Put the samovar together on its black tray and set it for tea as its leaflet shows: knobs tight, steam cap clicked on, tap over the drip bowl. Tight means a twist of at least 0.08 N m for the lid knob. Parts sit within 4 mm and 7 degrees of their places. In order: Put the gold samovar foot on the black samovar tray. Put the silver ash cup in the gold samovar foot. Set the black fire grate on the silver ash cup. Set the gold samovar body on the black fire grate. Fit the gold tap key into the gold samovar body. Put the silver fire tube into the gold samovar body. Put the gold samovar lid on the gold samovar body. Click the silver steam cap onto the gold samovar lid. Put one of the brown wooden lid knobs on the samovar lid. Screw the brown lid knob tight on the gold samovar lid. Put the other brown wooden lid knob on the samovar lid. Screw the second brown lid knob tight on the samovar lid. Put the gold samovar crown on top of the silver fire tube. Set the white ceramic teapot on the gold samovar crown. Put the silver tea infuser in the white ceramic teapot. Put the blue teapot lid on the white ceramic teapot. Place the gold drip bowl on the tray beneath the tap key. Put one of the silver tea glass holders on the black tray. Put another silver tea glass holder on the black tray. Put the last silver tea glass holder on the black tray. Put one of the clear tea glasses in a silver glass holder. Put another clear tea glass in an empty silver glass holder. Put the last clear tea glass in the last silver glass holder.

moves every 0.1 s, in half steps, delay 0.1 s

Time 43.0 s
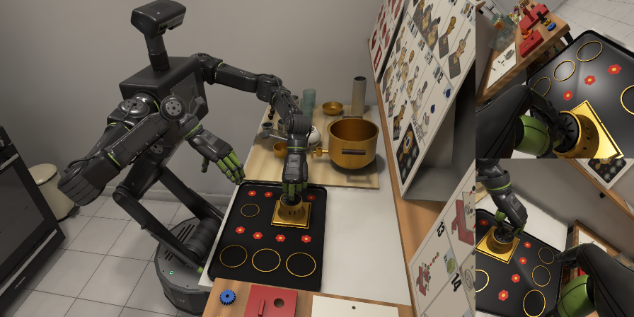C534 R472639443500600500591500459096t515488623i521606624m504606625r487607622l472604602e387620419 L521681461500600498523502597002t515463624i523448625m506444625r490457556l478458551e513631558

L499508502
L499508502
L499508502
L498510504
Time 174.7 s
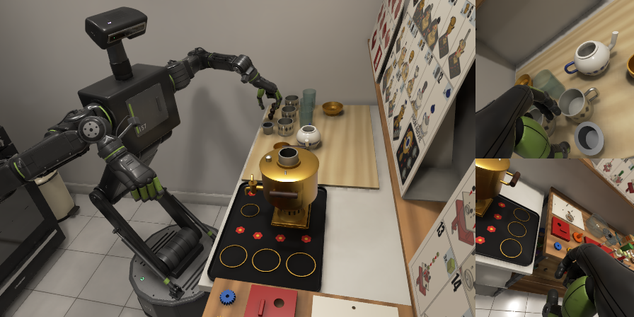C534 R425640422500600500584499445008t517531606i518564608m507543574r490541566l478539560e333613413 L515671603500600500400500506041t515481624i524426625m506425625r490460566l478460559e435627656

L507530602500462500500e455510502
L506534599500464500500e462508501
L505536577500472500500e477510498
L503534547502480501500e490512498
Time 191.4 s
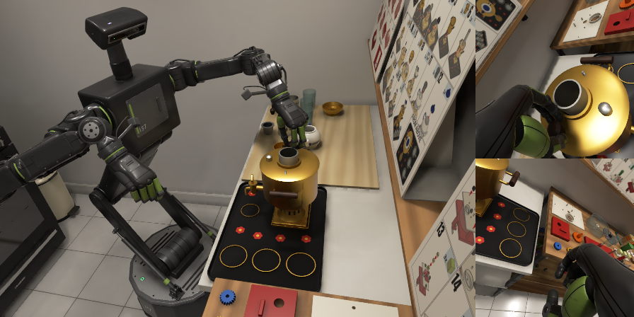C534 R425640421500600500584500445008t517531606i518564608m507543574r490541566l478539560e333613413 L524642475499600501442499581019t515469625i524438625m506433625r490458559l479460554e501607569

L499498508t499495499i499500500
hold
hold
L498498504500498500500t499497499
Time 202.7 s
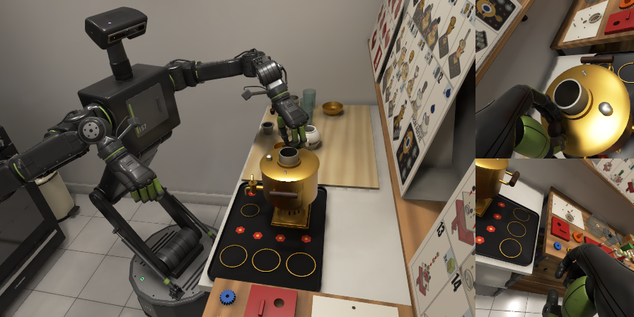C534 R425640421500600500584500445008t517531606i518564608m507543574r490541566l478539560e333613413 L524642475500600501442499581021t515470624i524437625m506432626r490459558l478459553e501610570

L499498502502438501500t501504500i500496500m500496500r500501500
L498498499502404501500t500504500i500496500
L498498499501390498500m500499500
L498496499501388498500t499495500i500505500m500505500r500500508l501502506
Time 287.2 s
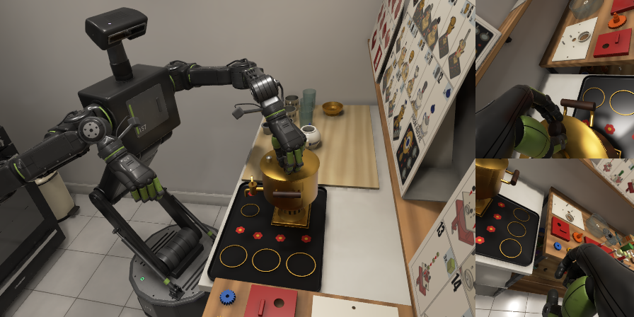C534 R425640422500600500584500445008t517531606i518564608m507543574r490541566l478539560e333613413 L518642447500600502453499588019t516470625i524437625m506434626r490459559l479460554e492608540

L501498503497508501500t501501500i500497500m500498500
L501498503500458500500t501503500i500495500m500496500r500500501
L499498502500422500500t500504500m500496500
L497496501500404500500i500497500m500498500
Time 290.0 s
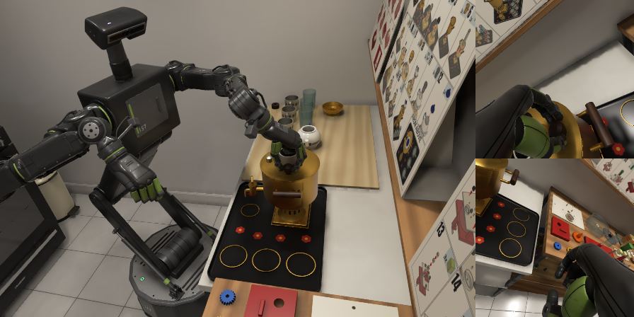C534 R425640421500600500584500445008t517531606i518564608m507543574r490541566l478539560e333612413 L518642446499600500400499501022t515471624i524436625m506432626r491460566l478461560e478605523

L499498506500542500500e539500539
L499500506500576500500i500502499m500505498r500500497l501499497
L499500508502596501500r499500497l501500497
L498498505501608503500i500502500
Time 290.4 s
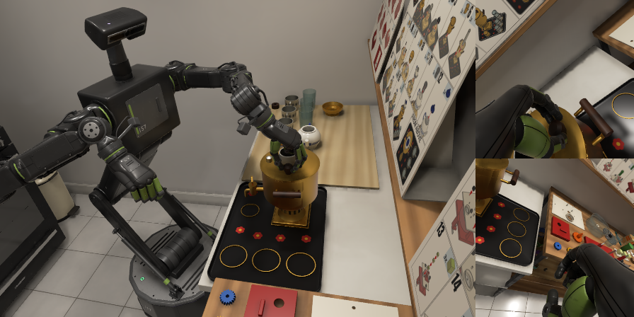C534 R425640422500600500584500445008t517531606i518564608m507543574r490541566l478539560e334612413 L518642446500600501411499545019t517469624i524436625m506433625r490460562l479461556e487607533

L498498504499608502500t498494498r500500497l500500498e536518551
L498498504497600501500e522504534
L501498503497582501500
L501498503497546501500r500499498l500499499
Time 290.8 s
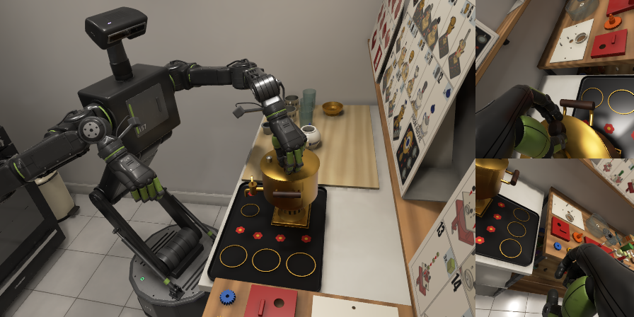C534 R425640422500600500584500445008t517531606i518564608m507543574r490541566l478539560e333612413 L518642447500600502456498590020t516469624i524436625m506433625r490460560l479461554e492609541

L499498502
Lt498495499i500500499m500503500r499499499l500499499
Lr499499500
Lt499497499i500500501m500502499r500499500
L499498502500498500500t500499500i500500501m500500499r501500500
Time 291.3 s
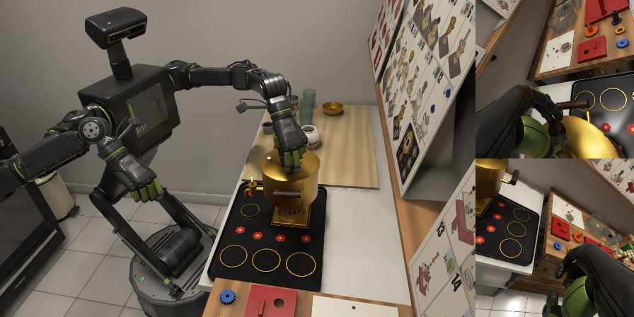C534 R425640421500600500584500445008t517531606i518564608m507543574r490541566l478539560e333612413 L518642446500600501467499595020t516470624i524436625m506433626r490458558l478459553e492610541

L501498503500482500500t500502500i500499501m500498500
L499498502500448500500t500504500i500496500m500496500
L499498502500418500500e488490482
L499496502501402498500t500503500m500499500l500500501
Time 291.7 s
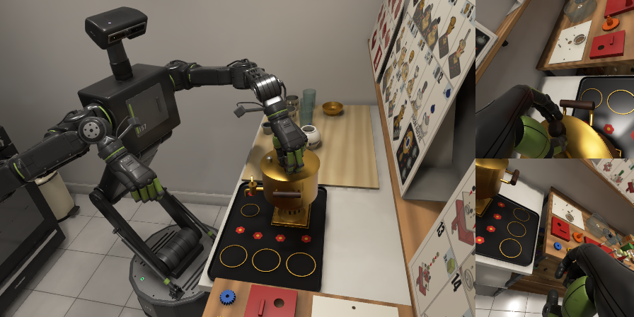C534 R425640421500600500584500445008t517531606i518564608m507543574r490541566l478539560e333612413 L518642446499600501437499578027t516473624i524433625m506430625r491459558l479459553e491608540

L499496502501394498500t499495500i500505500m500505500r499501508l500502507
L499496502501400498500i500505500
L499498502501410498500i500505500m500505500
L499498502501426498500t500498499i500501499m500501499r500500501
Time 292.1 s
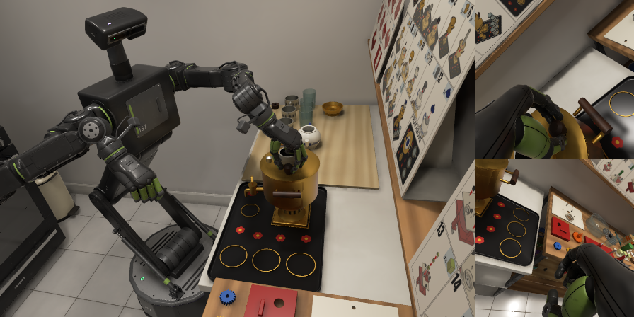C534 R425640421500600500584500445008t517531606i518564608m507543574r490541566l478539560e333613413 L518642446499600500401499517021t514471625i524436626m506433626r490460566l478461559e481605526

L498498504501458498500t501494498i499502499m500502498r500500498l501499498
L498498505500500500500t502494498r500500497
L499498506500546500500t502494499i499503500m500505499r500500497l501499497
L499498506500580500500i500503499r500500497l501500497e565502575
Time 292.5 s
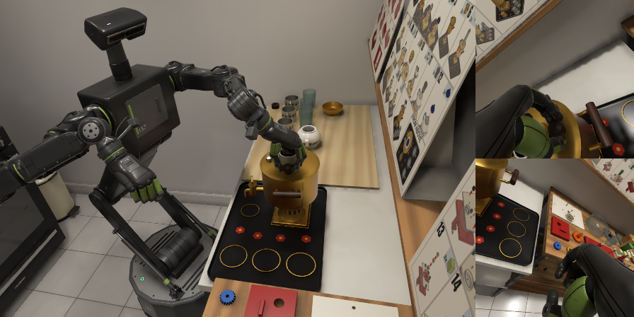C534 R425640421500600500584500445008t517531606i518564608m507543574r490541566l478539560e334613413 L518642446499600500401499513020t516469624i523436625m506433625r490460563l479460557e480605525

L497498507499598502500t499494499r500500497
L498498505499608502500m500503499r500500497l500500498
L498498504499606502500
L498498504499600502500t498494498r500499498l500499498e518512528
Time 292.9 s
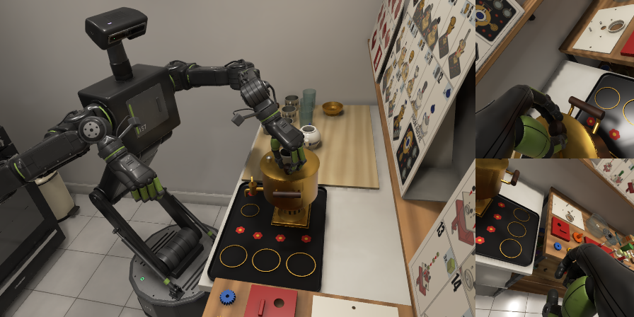C534 R425640422500600500584500445008t517531606i518564608m507543574r490541566l478539560e334613413 L518642446500600501429499571020t517470624i524437625m506434625r490460560l479460555e490607537

L499498502497578501500t499497499i500501500m500502500r500500499l500500499
L499496502497538501500t501500500i500500501m500501500r500500501l500500501
L501498503497492501500t501502500i500498500m500498500
L501498503500446500500t500504500i500495500m500496500
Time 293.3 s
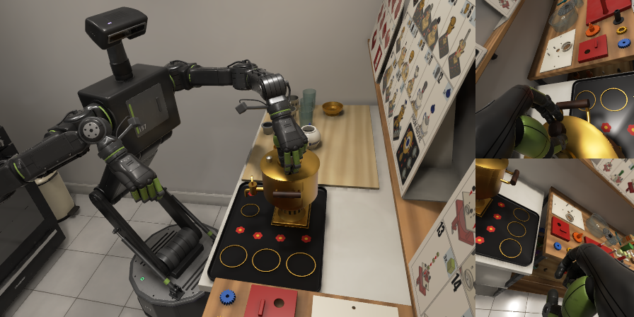C534 R425640421500600500584500445008t517531606i518564608m507543574r490541566l478539560e333612413 L518642446500600501462499592022t517471625i524437625m506433625r490460560l478460554e492609541

L499498502501416498500m500495500e486488476
L497496501501400498500m500499500
L499498502500394500500t498495500i500504500m501505500r500500506l500501505
L502496501501400498500
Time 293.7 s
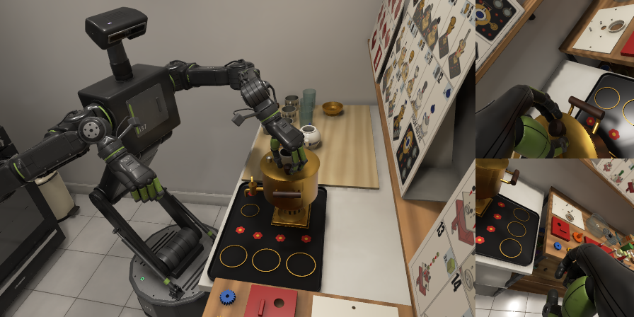C534 R425640421500600500584500445008t517531606i518564608m507543574r490541566l478539560e333612413 L518642446499600500412499547026t516473624i524433625m506431625r490460562l478461556e488606534

L500496500501408498500t499495500m500505500
L499496502501428498500t500498499i499500500m500501499
L498498505501464498500t502493498i499501499m499503498r500500498l501499498
L498498505500506500500r500500497
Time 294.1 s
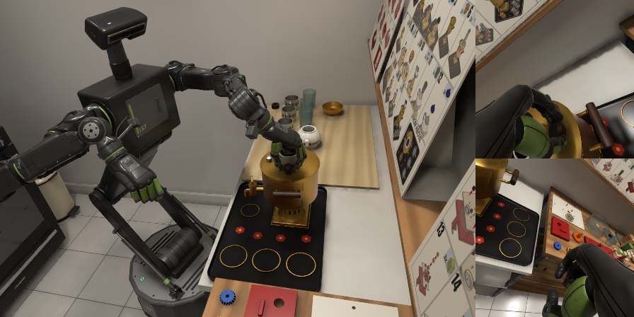C534 R425640421500600500584500445008t517531606i518564608m507543574r490541566l478539560e333612413 L518642446499600500400499500022t515471624i524436625m507432626r490460566l478461560e477605522

L499498506500550500500i500503499m500505498l501500497e546498549
L499498506500580500500t500496499r500500497l500500498
L499498508500600500500i500501500m500504499r500500497l500500498
L498498505499608502500t498495499i500501500r500500497l500500498
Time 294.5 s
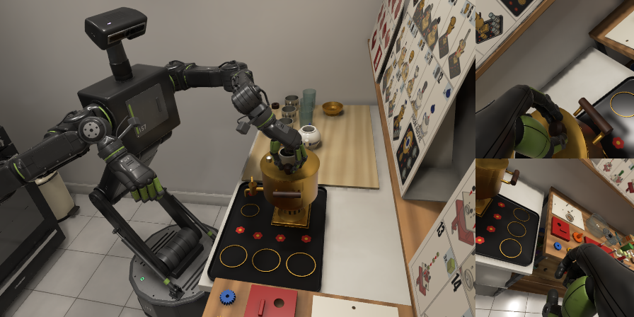C534 R425640422500600500584500445008t517531606i518564608m507543574r490541566l478539560e334612413 L518642446500600501408499540020t517470624i524436625m506433625r490460562l479460556e485605530

L498498504499606502500i500502500l500499498e532520547
L498498504499600502500t498494499r500499498l500499498e516508527
L499496502497572501500t499497500i500501500m500502500r500500499l500500499
L501498503497534501500t501500500i500499500m500499500r500500501l500501501
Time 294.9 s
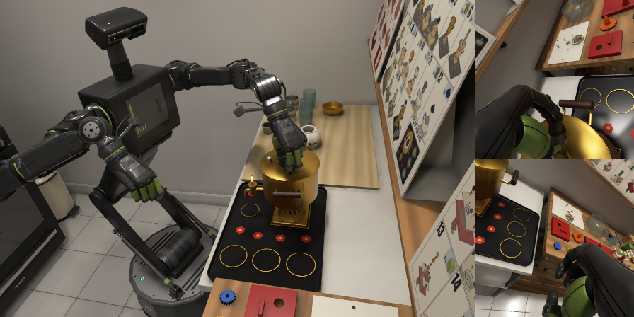C534 R425640421500600500584499445008t517531606i518564608m507543574r490541566l478539560e333612413 L518642447500600501463499593020t516470625i524437625m506433625r490459559l479460554e492609541

L499498502500486500500t501502500i500497500m500498500
L499498502500442500500t500503500i500495500m500496500
L499498502500414500500e486490476
L499498502501400498500t500503500m500499500r500500502l500500501
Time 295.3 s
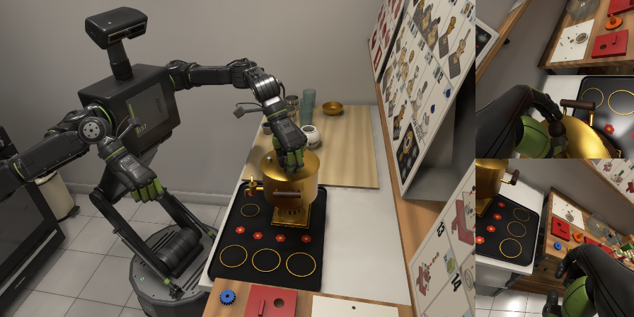C534 R425640421500600500584500445008t517531606i518564608m507543574r490541566l478539560e333612414 L518642447499600501435499576027t516473625i524433625m506430625r490460561l478461555e491607540

L500498500501394498500t499495500i500504501m500505500r500500505l501500505
L500496500499400497500
L499496502501410498500i500505500m500505500
L498496504501432498500t500498499i500502499m500502499
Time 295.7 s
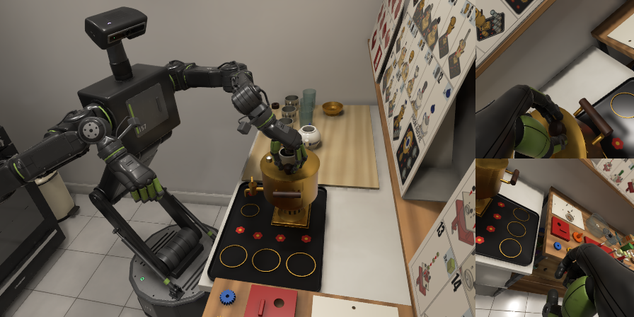C534 R425640421500600500584500445008t517531606i518564608m507543574r490541566l478539560e333612413 L518642446499600500401499514021t515470625i524436626m506433626r491460566l479461560e480605525

Lt500494498i499503499m500504498r500500499l500500499
L499498506500510500500t501492498i499503499m500505498r500500497l500500497
L501498507500554500500t501492498e549498548
L499498506499584502500r500500497l500500497
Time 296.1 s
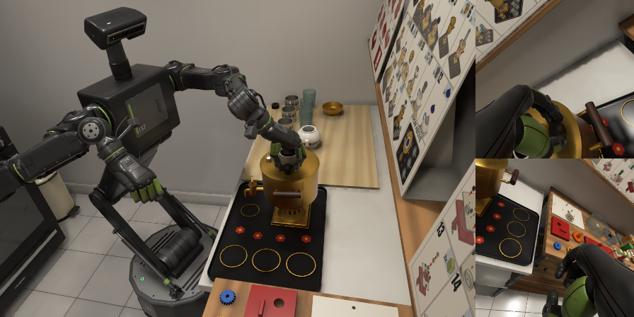C534 R425640421500600500584500445008t517531606i518564608m507543574r490541566l478539560e334612413 L518642446499600500401499517019t516470625i523437625m506434625r491460563l479461557e481604526

L498498505501600503500r500500497
L498498505499608502500t499493498l500500498
L498498504499606502500r499500497l500499498e531518549
L498498504497598501500e517508525
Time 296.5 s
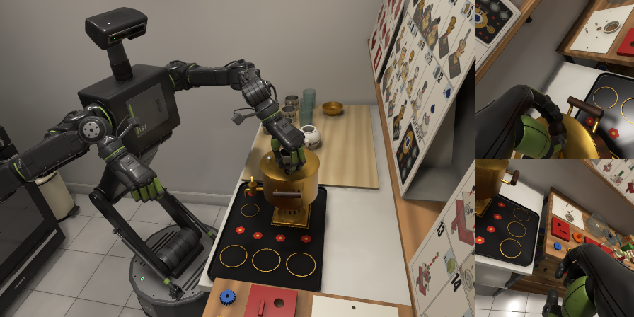C534 R425640422500600500584500445008t517531606i518564608m507543574r490541566l478539560e334613413 L518642446499600501432498573019t517469624i524437625m506434625r491460560l479460555e490608537

L501496503497572501500t498493498r500499498l500499498
L501496503497534501500
hold
L499498502498500499500t498495499i500501500m500503499r499499500
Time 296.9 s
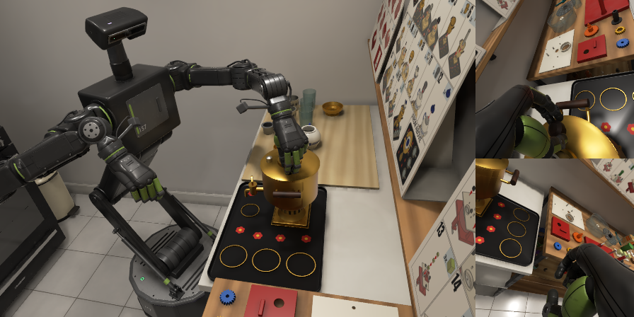C534 R425640421500600500584500445008t517531606i518564608m507543574r490541566l478539560e333613413 L518642446499600501468499595019t516470624i523437625m506434625r490459558l478459553e492609541

hold
Lt499495499m500502499l500500501
Lt500497500m500501500
L498498504500498500500t501500500i500500499m500499500r501500500l500500499
L498498504500472500500t500502500i500497500m500498500l500500499
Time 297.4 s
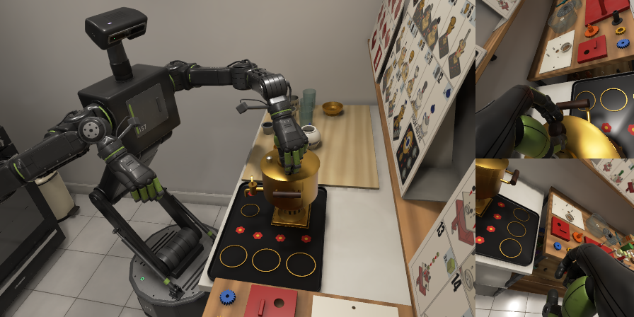C534 R425640421500600500584500445008t517531606i518564608m507543574r490541566l478539560e333613413 L518642446500600501467499594020t516470625i524437625m506433626r490458558l478459553e492609541

L499498502500436500500t500504500i500495500m500496500
L499496502500412500500t500504500m500496500e485486476
L497496501501400498500t500504500i500496500m500498500r500501501l501500501
L499498502501394498500t499494499i500505500m500506499r499501508l501502507
